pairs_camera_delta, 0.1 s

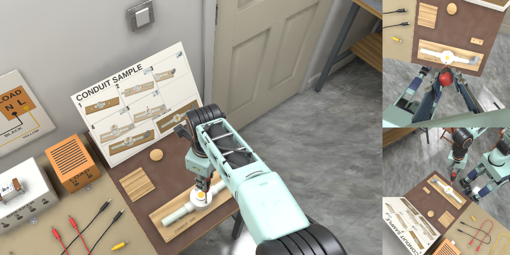R 39 142 920, 4 54 84, 45 -76 47, 32. Camera 1082, -2 -55 -84

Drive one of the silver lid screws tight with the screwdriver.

position x=-1 y=+0 z=-1 rotation rx=-0.6 ry=-0.1 rz=+0.0 grip=-5
